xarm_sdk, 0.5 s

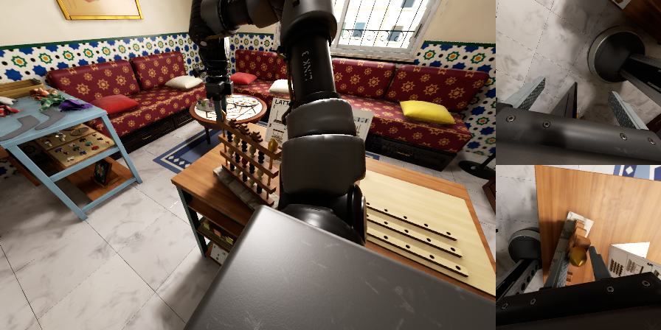R 465 -571 1065, 0 0 -100, 25 -97 0, 36. L 376 87 974, 0 0 -100, -98 -22 0, 110. Base. Head -62 40. Camera 90 -76 1339, 36 -68 -64, -88 -47 0
right.set_servo_cartesian([464.5, -571.0, 1064.6, 179.9, 0.1, 14.7])
right.set_gripper_position(278)
left.set_servo_cartesian([376.2, 86.7, 974.3, 180.0, -0.1, -77.2])
left.set_gripper_position(850)
base.move(0.0, 0.0, 0.0)
head.move(-61.7, 39.9)

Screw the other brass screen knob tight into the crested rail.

right.set_servo_cartesian([464.2, -570.4, 1064.3, 179.9, 0.0, 77.3])
left.set_servo_cartesian([376.1, 87.1, 974.1, 180.0, -0.1, -77.2])
head.move(-61.6, 39.9)
